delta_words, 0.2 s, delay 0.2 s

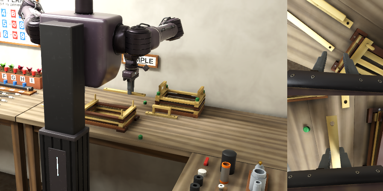R -46 640 1880, 0 100 0, -35 0 -94, 21. L -308 632 1761, 0 100 0, 100 0 6, 41. Base. Camera 1535, 1 33 94, 100 -4 0

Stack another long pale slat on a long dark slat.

R left 36 up 53 near 101 tipaway 0 close 20 L left 100 down 22 away 44 ccw 40 B500500500
